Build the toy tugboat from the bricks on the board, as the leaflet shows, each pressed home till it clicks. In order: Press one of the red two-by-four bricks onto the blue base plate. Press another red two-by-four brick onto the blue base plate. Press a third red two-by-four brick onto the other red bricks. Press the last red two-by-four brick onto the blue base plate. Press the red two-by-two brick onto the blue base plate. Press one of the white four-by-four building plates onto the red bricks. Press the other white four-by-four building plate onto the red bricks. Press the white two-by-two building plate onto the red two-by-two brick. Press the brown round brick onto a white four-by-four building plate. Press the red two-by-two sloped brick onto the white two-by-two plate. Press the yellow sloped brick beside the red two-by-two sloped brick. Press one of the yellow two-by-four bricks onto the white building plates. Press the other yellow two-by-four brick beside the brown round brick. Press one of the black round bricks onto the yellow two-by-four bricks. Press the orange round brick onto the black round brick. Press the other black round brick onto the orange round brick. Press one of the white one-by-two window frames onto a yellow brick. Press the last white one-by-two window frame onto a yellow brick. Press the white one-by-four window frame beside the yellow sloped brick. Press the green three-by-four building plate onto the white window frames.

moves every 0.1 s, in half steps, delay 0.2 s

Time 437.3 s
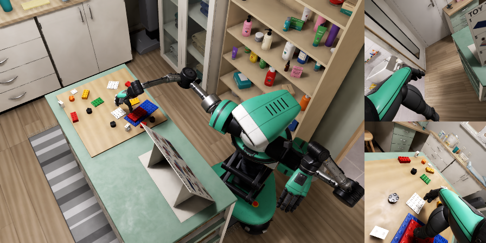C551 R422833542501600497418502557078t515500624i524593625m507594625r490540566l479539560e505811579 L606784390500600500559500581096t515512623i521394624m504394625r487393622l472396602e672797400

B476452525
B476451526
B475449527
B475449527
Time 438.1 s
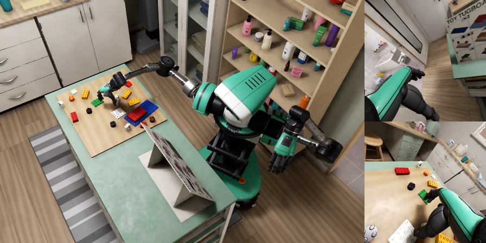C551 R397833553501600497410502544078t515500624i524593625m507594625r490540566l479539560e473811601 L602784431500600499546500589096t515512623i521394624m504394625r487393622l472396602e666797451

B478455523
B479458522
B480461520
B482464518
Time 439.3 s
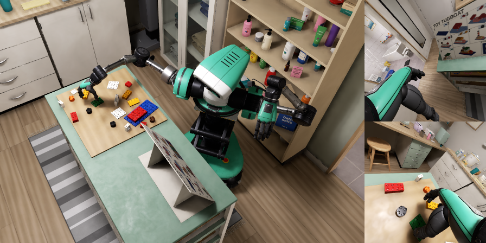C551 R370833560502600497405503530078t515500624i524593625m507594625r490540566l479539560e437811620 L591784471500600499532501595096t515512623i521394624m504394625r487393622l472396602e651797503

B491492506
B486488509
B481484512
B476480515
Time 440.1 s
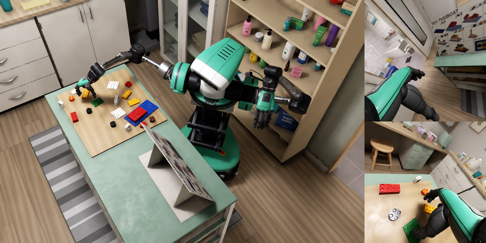C551 R366833564502600497403502524078t515500624i524593625m507594625r490540566l479539560e429811629 L593784489500600500526500597096t515512623i521394624m504394625r487393622l472396602e649797523

B460464527
B458462527
B456461528
B455461529
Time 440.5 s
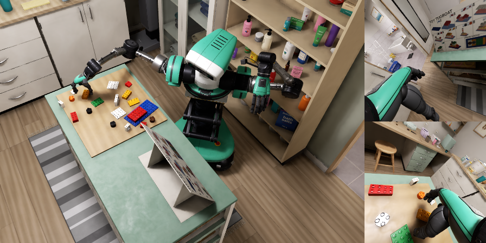C551 R360833570502600497401502516078t515500624i524593625m507594625r490540566l479539560e418811638 L591784513500600500518500598096t515512623i521394624m504394625r487393622l472396602e646797549

B455460529
B455460529
B456461529
B458463528
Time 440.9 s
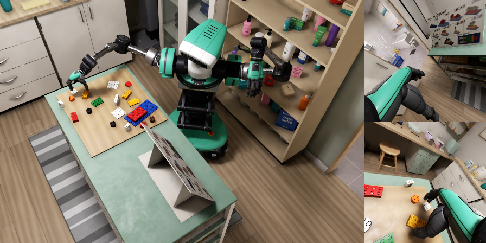C551 R353833576502600498400502509078t515500624i524593625m507594625r490540566l479539560e404811650 L588784536500600500511500599096t515512623i521394624m504394625r487393622l472396602e639798581

B460464526
B461466525
B464469523
B468472521
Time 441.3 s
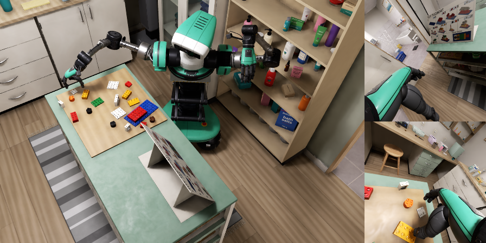C551 R344833582502600498400502499078t515500624i524593625m507594625r490540566l479539560e390811659 L582784564500600500502500600096t515512623i521394624m504394625r487393622l472396602e630798610

B472475518
B476479516
B480483513
B484487510
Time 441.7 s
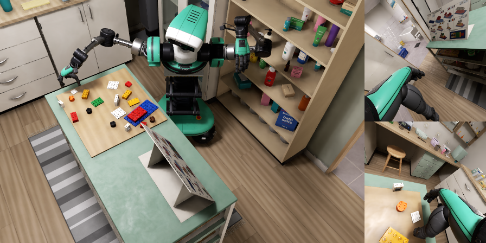C551 R339833585503600498400502494078t515500624i524593625m507594625r490540566l479539560e379811665 L577784581501600499496501600096t515512623i521394624m504394625r487393622l472396602e621798632

B489491506
hold
hold
hold
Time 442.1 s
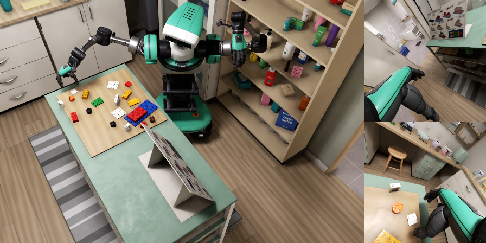C551 R335833587503600498400503491078t515500624i524593625m507594625r490540566l479539560e373811668 L574784591501600499493501600096t515512623i521394624m504394625r487393622l472396602e616798642

hold
hold
hold
hold
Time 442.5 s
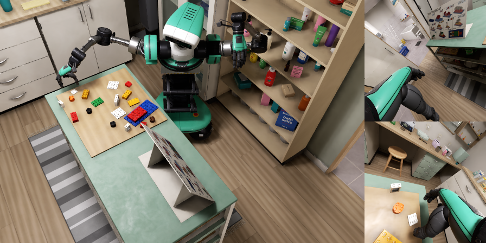C551 R336833587503600498400502491078t515500624i524593625m507594625r490540566l479539560e373811668 L574784590500600500493500600096t515512623i521394624m504394625r487393622l472396602e616798643

hold
hold
hold
R496504499
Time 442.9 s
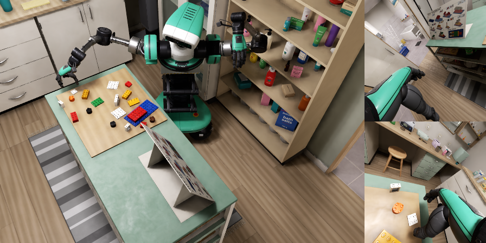C551 R336833587503600498400502491078t515500624i524593625m507594625r490540566l479539560e373811669 L574784590500600500493500600096t515512623i521394624m504394625r487393622l472396602e616798643

Re514464527 L497502497
Re523438531
R498502494e531426529
Re537422527
R498500494e542420524 L497502497
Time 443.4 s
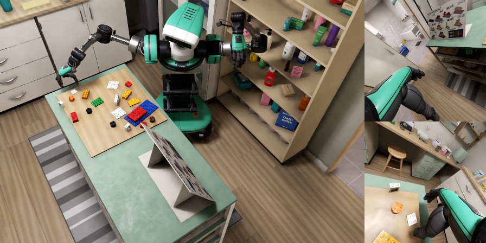C551 R335834588503600498400503491078t515500624i524593625m507594625r490540566l479539560e375806670 L574784590501600500493500600096t515512623i521394624m504394625r487393622l472396602e616797643

R498500494e547418520
R498500494e552420517
R498502494e557422511
Re562424508
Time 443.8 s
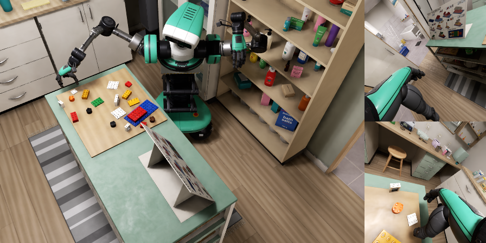C551 R336834587503600498400503491078t515500624i524593625m507594625r490540566l479539560e381792670 L574784590501600500493500600096t515512623i521394624m504394625r487393622l472396602e616797643

R498500494e553440510
R496500495
hold
hold
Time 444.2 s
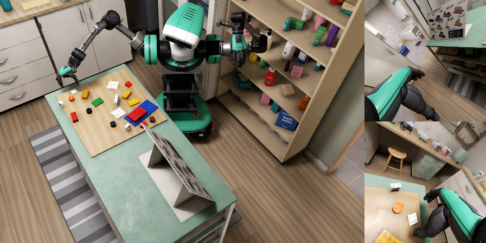C551 R336834587503600498400503491078t515500624i524593625m507594625r490540566l479539560e389780666 L574784590500600500493500600096t515512623i521394624m504394625r487393622l472396602e616798643

R496502495501500502500
R498502494501498502500
R504502476501478502500e497510536
R508502452501452502500e472544541
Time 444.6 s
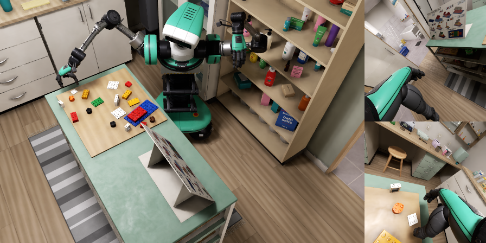C551 R335834587503600498400503491078t515500624i524593625m507594625r490540566l479539560e389779666 L574784590501600500493500600096t515512623i521394624m504394625r487393622l472396602e616798643

R510504437501436504500e469548531
R510504431502430506500
R512502430502428506500
R514500430502426506500
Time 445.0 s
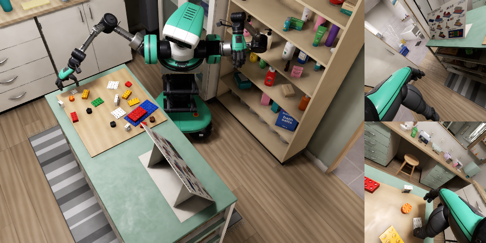C551 R338834579501600499408501462078t515500624i524593625m507594625r490540566l479539560e383789668 L574784590500600500493500600096t515512623i521394624m504394625r487393622l472396602e616798643

R514500430502426506500
R513500428500428506500
R514500423500428506500e486536462
R514498422502426506500e494522450
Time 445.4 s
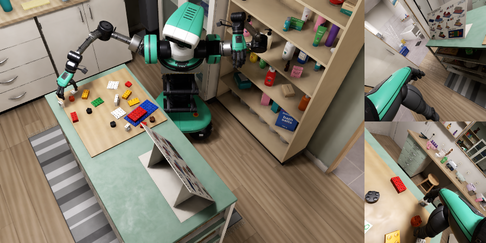C551 R341833565497600501441499419078t515500624i524593625m507594625r490540566l479539560e376800663 L574784590500600500493500600096t515512623i521394624m504394625r487393622l472396602e616798643

R511500428502434506500e503504449
R508500438502446506500e511486456
R506502445501450504500
R506504445501448504500
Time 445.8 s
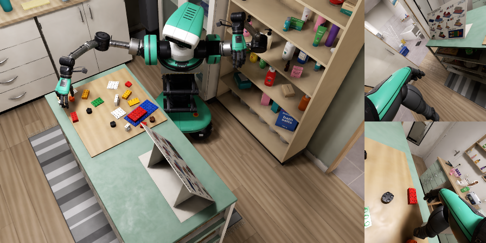C551 R344833551493600499489498401078t515500624i524593625m507594625r490540566l479539560e374808649 L574784590501600500493500600096t515512623i521394624m504394625r487393622l472396602e616797643

R505506443501444504500
R503514443501450504500
R500528454501468502500
R493532469501486502500
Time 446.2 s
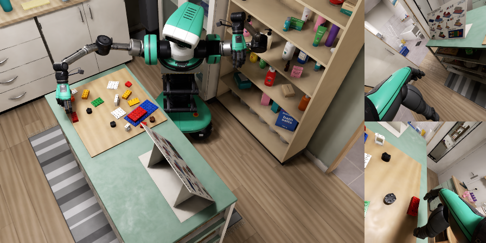C551 R346834542491600497528499404078t515500624i524593625m507594625r490540566l479539560e380804633 L574784590501600500493500600096t515512623i521394624m504394625r487393622l472396602e616798643

R488520480500494500500
hold
hold
hold
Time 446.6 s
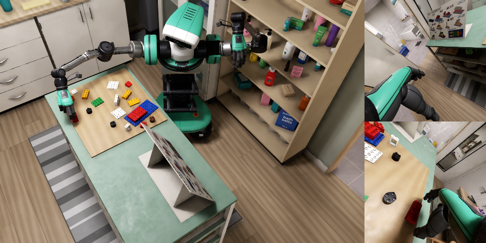C551 R347838537490599495542500409078t515500624i524593625m507594625r490540566l479539560e384806623 L574784590501600500493500600096t515512623i521394624m504394625r487393622l472396602e616798643

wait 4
R490504486
hold
hold
hold
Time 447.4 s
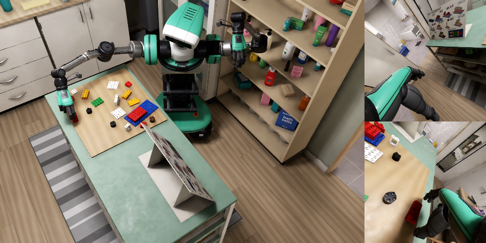C551 R347839537490599495542500409078t515500624i524593625m507594625r490540566l479539560e383806623 L574784590500600500493500600096t515512623i521394624m504394625r487393622l472396602e616798643

R499518488t500501500i500499500m499499500
R508534485503500497500t500507500i499497500m499496500r500500499l500500499
R505542486t500502500i500498500m500498500r500500501l501500500
R494540487t500507500i500496500m500496500r500500499l500500499
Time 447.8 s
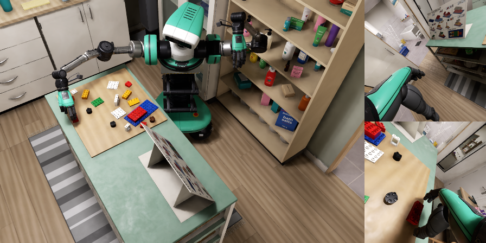C551 R349841537490599495542500409077t515501624i524593625m506593625r490540566l479539560e383806625 L574784590500600500493500600096t515512623i521394624m504394625r487393622l472396602e616797643

R491526488t500498500i500501500m500500501r500500501l501500500
Ri500501500
Rm500502500
R489504491
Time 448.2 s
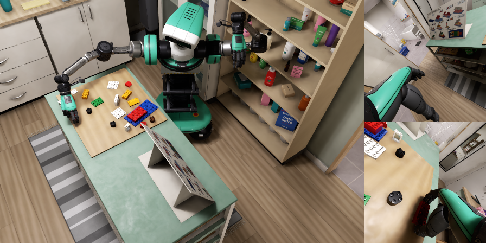C551 R350847537491599496542500409070t515505625i524590625m506590625r490540566l479539559e381808627 L574784590500600500493500600096t515512623i521394624m504394625r487393622l472396602e616798643

Rt500502500i500497500m500497500
Rt500504500i500495500m500495500
Rt500504500m500495500
Rt500504500i500495500m500495500
Rt500504500i500495500m500495500
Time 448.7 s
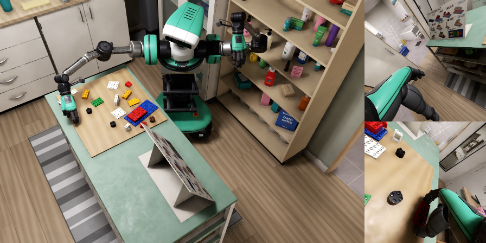C551 R350847537491599496542500409069t515504625i524589625m506589625r490540566l479539559e381808627 L574784590500600500493500600096t515512623i521394624m504394625r487393622l472396602e616798643

Rt500504500i500495500m500495500
Rt500499500i500499500m500499500
Rt500512500i500495500m500495499r500500499l500500499
Rt501525497i499489499m500489498r500500497l500500498
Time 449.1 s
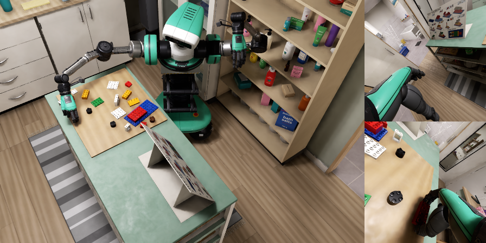C551 R350847537491599496542500409061t515507625i524583625m506583626r490540566l479539559e381808627 L574784590500600500493500600096t515512623i521394624m504394625r487393622l472396602e616798643

Rt502535493i499484498m500484496l500500497
Rt502533494r500500497
Rt502534493i498481498m499482496r500500497l501501497
Rr500500497
Rr500500497l501501498
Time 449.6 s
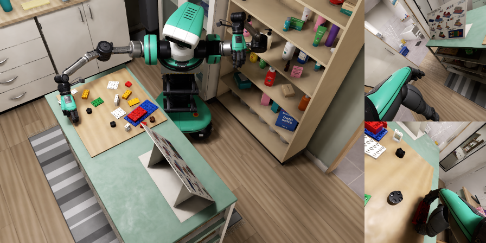C551 R350847537491599496542500409058t515510625i524583625m506583625r490540563l479539557e381808627 L574784590500600500493500600096t515512623i521394624m504394625r487393622l472396602e616798643

Rm500482496r500500497l500500498
hold
Ri499482497r500501497l500500498
R491498488
R491474488
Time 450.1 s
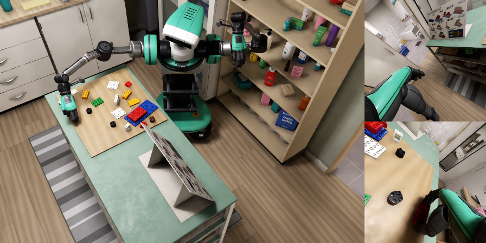C551 R350847537491599496542500409057t515510625i523583626m506583625r490540559l479540553e381808627 L574784590500600500493500600096t515512623i521394624m504394625r487393622l472396602e616798643

R495446489m500483496r500501499l500501499
R515432494500496500500
R541434499502492499500
R574458507502490499500r499501499l500501499
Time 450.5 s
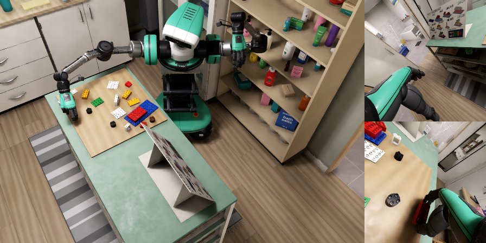C551 R351841537491599496542500409057t515510625i523582625m506582625r490541557l479540552e382806626 L574784590501600500493500600096t515512623i521394624m504394625r487393622l472396602e616798643

R601486512502486499500e473486582
R614500514501484498500e475498573
R616504516501484498500
R618502515499484498500
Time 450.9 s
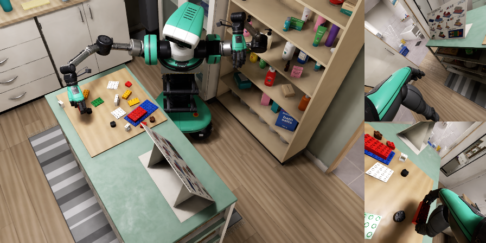C551 R367831540491599495549500413057t515510625i524582625m506582625r490542556l478542551e379802635 L574784590500600500493500600096t515512623i521394624m504394625r487393622l472396602e616798643

R618504515501484498500
R618504515501484498500
R616506516501484498500
R616506516501484498500
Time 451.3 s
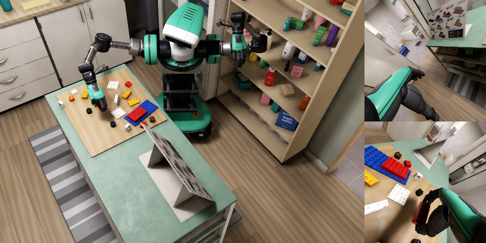C551 R393831544492599494559500419057t515510625i524582625m506582625r490542556l478542551e376804643 L574784590501600500493500600096t515512623i521394624m504394625r487393622l472396602e616797643

R618504515501484498500
R621504517501484498500
R619506517501484498500e527446493
R612506515499484498500
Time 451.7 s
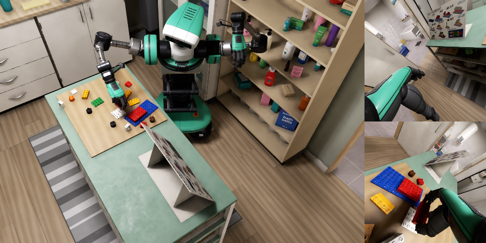C551 R416831548492599493567500426057t515510625i524582625m506582625r490542556l478542551e377801643 L574784590501600500493500600096t515512623i521394624m504394625r487393622l472396602e616797643

R603510513499486498500
R571524508501490498500
R535534501
R512526497
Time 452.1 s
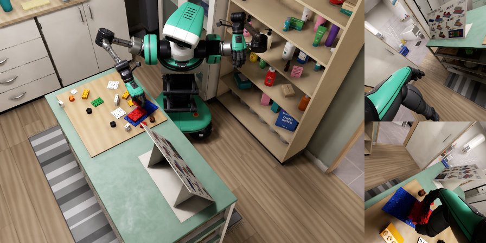C551 R444832552493599492576500435057t515510625i524582625m506582625r490542556l478542551e382793640 L574784590501600500493500600096t515512623i521394624m504394625r487393622l472396602e616797643

hold
hold
hold
hold
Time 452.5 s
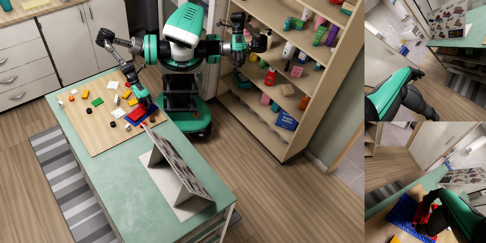C551 R449836553494599492577500436057t515510625i524582625m506582625r490542556l478542551e383792638 L574784590501600500493500600096t515512623i521394624m504394625r487393622l472396602e616797643

hold
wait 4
R506508507
R510516514500502500500
R507526509
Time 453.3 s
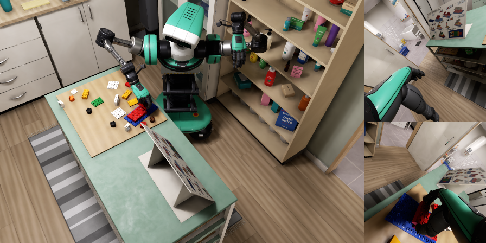C551 R449836553494600492577500436057t515510625i524582625m506582625r490542556l478542551e383792638 L574784590500600500493500600096t515512623i521394624m504394625r487393622l472396602e616797643

R500534500
R497532497
R496526495
R496518495t503535492r500501500
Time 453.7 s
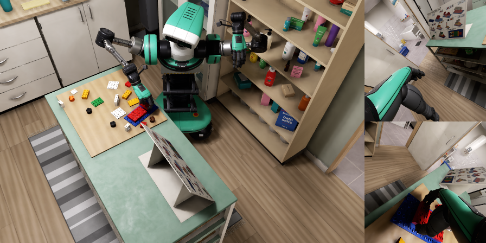C551 R451840555494599492577500436057t515510625i524582625m506582625r490542556l478542551e382793639 L574784590500600500493500600096t515512623i521394624m504394625r487393622l472396602e616797643

R499514496
R499508496
R497506497501500502500
hold
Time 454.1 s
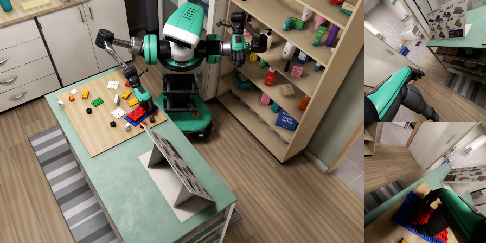C551 R451844555494599492577500436057t515510624i524582625m506582625r490543556l478542551e382795638 L574784590500600500493500600096t515512623i521394624m504394625r487393622l472396602e616797643

hold
hold
R496504495
R496502495
R496502493
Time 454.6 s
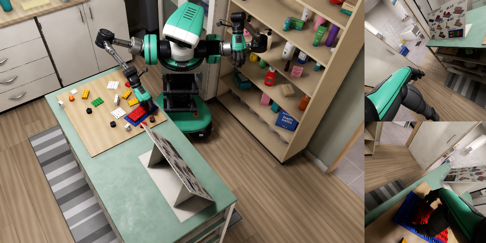C551 R451844555493599492577500436057t515510624i524582625m506582625r490543556l478542550e382794638 L574784590500600500493500600096t515512623i521394624m504394625r487393622l472396602e616797643

R495504491
R496506493
R499506496
R498506499
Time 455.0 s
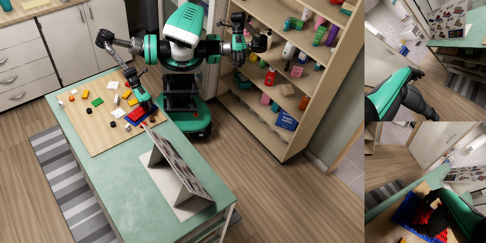C551 R450844554493599492577500436057t515510624i524582625m506582625r490543556l478542550e382794638 L574784590500600500493500600096t515512623i521394624m504394625r487393622l472396602e616797643

R496508499
R497514497
R496522495
R496528495
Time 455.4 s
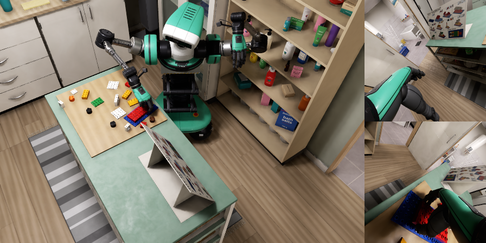C551 R450845554493599492577500436057t515510624i524582625m506582625r490543556l478542550e382794638 L574784590500600500493500600096t515512623i521394624m504394625r487393622l472396602e616797643

R496534495
hold
R495528497
hold
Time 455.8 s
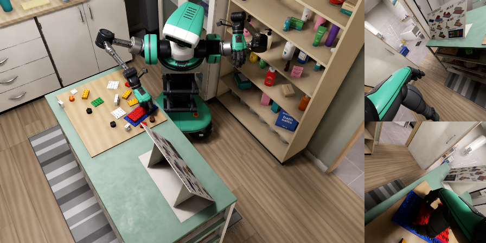C551 R450846554493599491577499436057t515509624i523581625m506581625r490543556l478542550e382795638 L574784591500600499493501600096t515512623i521394624m504394625r487393622l472396602e616797643

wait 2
R495514495t501518499i500492500m500492499
R495502495t501500500i500499500m500499500
R496500495t500499500i500501500m500501500
R497500497t500499500i500501500m500501500
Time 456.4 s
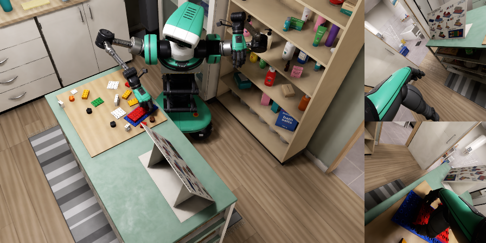C551 R450846554493599492576500436058t515509624i524582625m506582625r490543556l478542550e382795638 L574784590500600500493500600096t515512623i521394624m504394625r487393622l472396602e616798643

R498498499t499499500i500502500m500502500
R497492497t500498500i500503500m500503500e514472506
R498472492t500494500i500508500m500508500r500500503l500499503e518466505
R500454485499502498500t500496500i500506500m500507500r500499504e521462502
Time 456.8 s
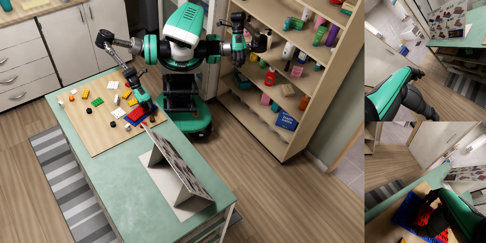C551 R450845554493599492577500436063t515506624i524584625m506584625r490543556l478542550e382795638 L574784590501600500493500600096t515512623i521394624m504394625r487393622l472396602e616797643

R501454473501518498500t500498500m500504500r500497505l501498506
R501464458503538495500t500501500r500498505l501499503
R501476444502554493500r500500504l500500502
R503486435502562493500t500501500r500501503l500500502e573428486
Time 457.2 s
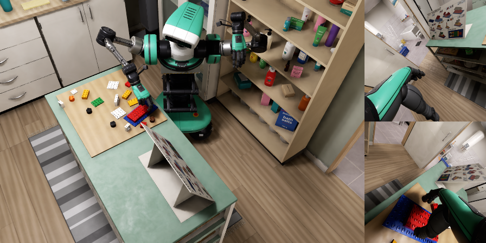C551 R450836550493600494570500429074t515502624i524590625m506591625r490541561l478540555e385790638 L574784590501600500493500600096t515512623i521394624m504394625r487393622l472396602e616797643

R503492429502564493500t500501500r500500502e571442472
R503496427502566493500r500500502e564460462
R503496429500566494500l500500502e563472456
R502502433500562494500r500500501e560484453
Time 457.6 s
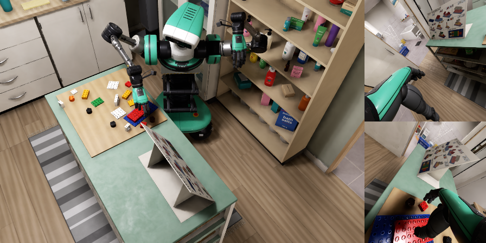C551 R451832537496600499531500405073t515503624i524590625m506591625r490541565l478540558e396779632 L574784590501600500493500600096t515512623i521394624m504394625r487393622l472396602e616798643

R503514449501544496500e542494464
R502524468499524498500l501499501e525498477
R498522486e514494492
R496510495500502500500
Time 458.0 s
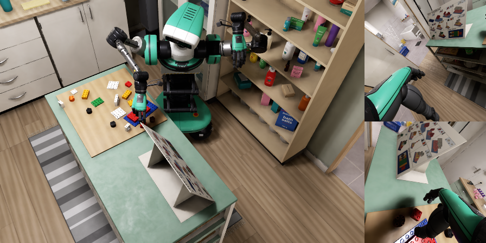C551 R452833525500600501493501400073t515503624i524590625m506591625r490541566l478540559e405779621 L574784590500600500493500600096t515512623i521394624m504394625r487393622l472396602e616798643

hold
hold
hold
hold
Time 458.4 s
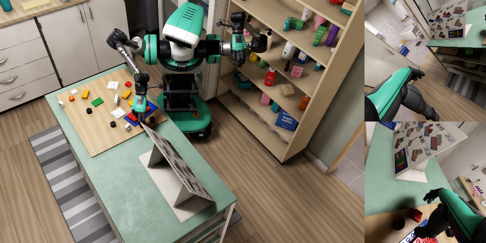C551 R451834525500600500490500400073t515503624i524590625m506591625r490541566l479539560e405780619 L574784590500600500493500600096t515512623i521394624m504394625r487393622l472396602e616797643

hold
R496522495499500498500t500506500i500494500m500495500e502498501
R493540491e494512493
R493548491t500506500i500494500m500495500e493516489
R496542493t500505500i500494500m500495500e493514491
